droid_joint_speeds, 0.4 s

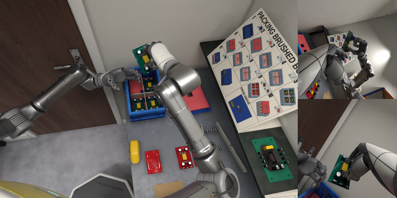R joints 30 48 -19 123 55 -45 13, 666 -167 1206, 42 45 -79, 59 52 61, 15, tips 15 28 134, 17 70 135, 7 49 68, -11 46 60. L joints 33 17 -29 90 130 -45 25, 564 -112 1161, -54 -73 42, -79 61 3, 81, tips 11 -2 134, 24 -100 135, 6 -99 135, -11 -100 132. Torso joints 854. Base. Camera 187 -297 1766, 47 12 -88, 25 -97 0

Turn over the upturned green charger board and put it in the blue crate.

[0.14, -0.35, -0.39, -0.33, -0.59, -0.40, 0.27, 1.00, 0.000, 0.014, -0.003, 0.004, -0.014, -0.005, 0.000, 0.000, 0.000, 0.000, 0.000, 0.000, -0.20, 0.26, -0.17, 0.22, -0.14, -0.26, -0.30, 0.22, 0.000, 0.000, 0.000, 0.000, 0.000, 0.000, 0.000, 0.000, 0.000, 0.000, 0.000, 0.000, 0.000, 0.000, 0.000, 0.000]
